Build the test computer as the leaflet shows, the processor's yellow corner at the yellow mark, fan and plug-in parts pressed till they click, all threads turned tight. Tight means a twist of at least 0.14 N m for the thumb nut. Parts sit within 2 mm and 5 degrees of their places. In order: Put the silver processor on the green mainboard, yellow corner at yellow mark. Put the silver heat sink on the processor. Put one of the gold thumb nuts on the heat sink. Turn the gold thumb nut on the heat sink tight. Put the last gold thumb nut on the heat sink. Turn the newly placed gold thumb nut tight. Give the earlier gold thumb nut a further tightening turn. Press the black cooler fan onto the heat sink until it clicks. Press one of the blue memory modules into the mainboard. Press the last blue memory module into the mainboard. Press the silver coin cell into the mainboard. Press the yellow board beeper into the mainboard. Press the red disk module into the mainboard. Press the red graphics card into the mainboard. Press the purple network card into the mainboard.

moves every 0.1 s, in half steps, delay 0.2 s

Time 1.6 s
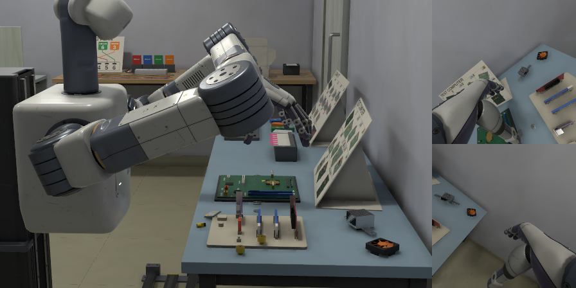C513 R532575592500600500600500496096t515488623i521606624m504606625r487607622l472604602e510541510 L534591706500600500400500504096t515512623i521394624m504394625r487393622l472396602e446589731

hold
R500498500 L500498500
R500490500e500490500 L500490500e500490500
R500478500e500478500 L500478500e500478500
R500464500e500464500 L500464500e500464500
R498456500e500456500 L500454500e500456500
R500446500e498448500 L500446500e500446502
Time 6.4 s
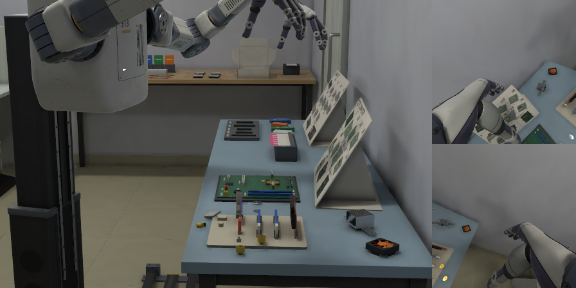C513 R532522615500600499596500473096t515488623i521606624m504606625r487607622l472604602e491488540 L560538726500600500404500528096t515512623i521394624m504394625r487393622l472396602e480535769

hold
hold
hold
hold
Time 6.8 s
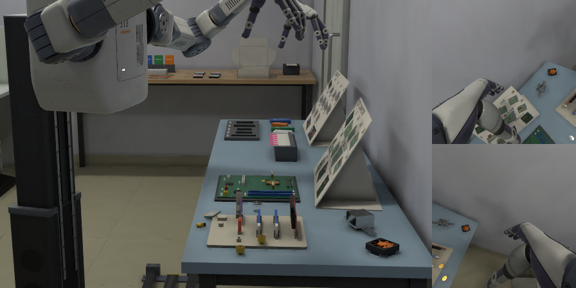C513 R531522613500600500596500472096t515488623i521606624m504606625r487607622l472604602e490488540 L560537723500600500404500528096t515512623i521394624m504394625r487393622l472396602e481536770

Lm500501500 B500500500
Li498500500m500515500r500508501l500501501
Li496500500m500547485r500538496l502520507
Li495500500m501555465r502563471l505552498
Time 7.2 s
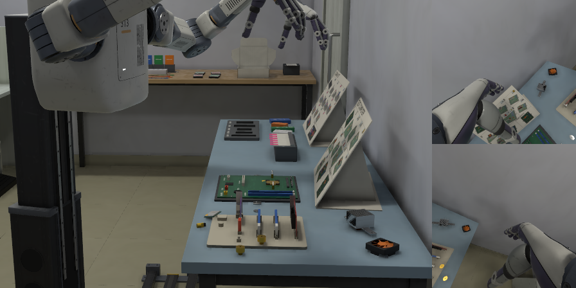C513 R532522615500600500596500473096t515488623i521606624m504606625r487607622l472604602e490488540 L560538725500600500404500528096t515512623i521394624m504395625r487393622l472396602e481536770

Lm502543453r502555450l507563471
Li498500500m502519463r503528451l505543452
Ll502514460
Ll500500482
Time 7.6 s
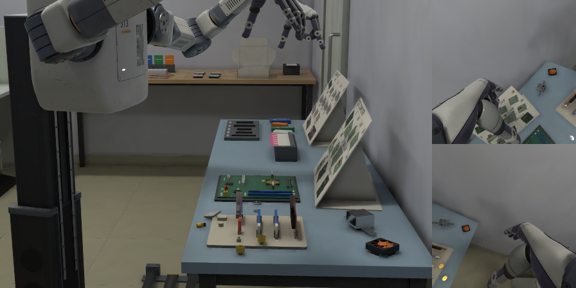C513 R531522614500600500596500472096t515488623i521606624m504606625r487607622l472604602e490488540 L560538724500600500404500528072t515512623i516396624m505454585r489459584l478457590e481536769

Lr500499497l500499496
Lt500489501i499511501r500500498l501500498
L500498500
L500496502t500487501i500513501
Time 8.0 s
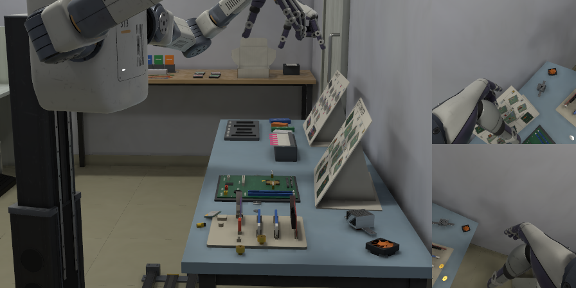C513 R531522614500600500596500472096t515488623i521606624m504606625r487607622l472604602e490488540 L560537724500600500404500528071t515512623i516395624m506457574r490460567l478461561e481536770

Lt500490497i500513490
Lt500488490i500513486
Lt501487483i501510483
Lt501486492i500504502m500500499r500500499l500500499
